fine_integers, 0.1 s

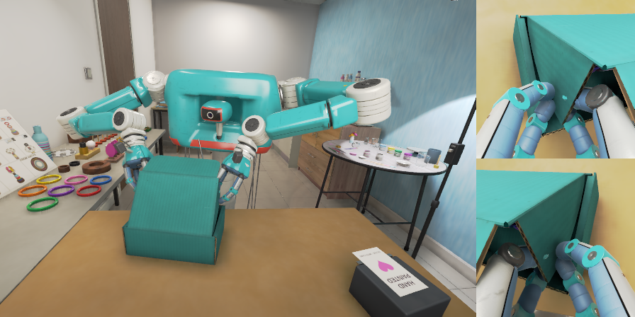R 420 -131 132, 43 42 -80, -43 -68 -59, 6, tips 0 -11 124, 9 0 124, 0 9 124, -10 0 124. L 408 77 133, 49 -36 -80, 52 -61 60, 7, tips 0 11 124, 10 0 125, 0 -9 123, -10 0 124. Base. Camera 919 182 425, -94 -11 -32, -14 99 6
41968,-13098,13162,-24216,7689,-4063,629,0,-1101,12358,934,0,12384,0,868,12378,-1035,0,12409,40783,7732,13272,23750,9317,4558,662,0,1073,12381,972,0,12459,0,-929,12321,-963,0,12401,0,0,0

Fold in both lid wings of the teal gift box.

41986,-13070,13130,-24114,7657,-3857,0,0,-399,11957,-63,0,11786,100,-133,11777,-33,0,11809,40794,7710,13154,23676,9217,4397,0,0,278,11983,-234,100,11874,100,-124,11920,136,100,11801,2,2,-5
